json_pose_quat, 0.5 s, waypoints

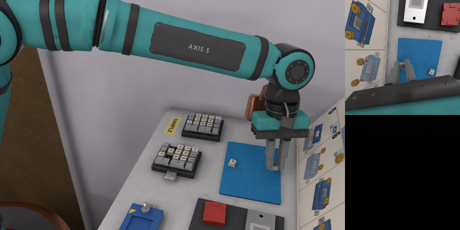R 831 53 55, 1 -21 -98, -100 -8 0, 15. Camera 623 -497 566, -4 82 -57, 100 3 -1
{"arm": {"position": [0.831, 0.053, 0.055], "rotation": [0.073, 0.729, -0.676, 0.076], "gripper": 0.015}}

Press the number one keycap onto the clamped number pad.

{"arm": {"position": [0.821, 0.057, 0.067], "rotation": [0.072, 0.724, -0.682, 0.073], "gripper": 0.011}}
